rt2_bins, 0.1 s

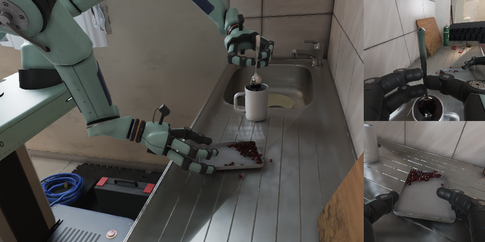R 679 23 26, 87 28 -41, 34 -93 10, 86, tips 0 -60 176, 15 32 176, -15 65 178. L 779 274 186, 44 -85 -28, -89 -44 -6, 0, tips 0 11 159, 15 -11 161, -15 -8 160. Camera 865 -605 469, -32 82 -47, 94 31 -11

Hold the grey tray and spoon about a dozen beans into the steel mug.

0 128 128 128 128 128 128 136 128 128 128 128 128 128 128 128 128 128 128 128 128 128 128 255 128 128 128 128 128 128 128 128 128
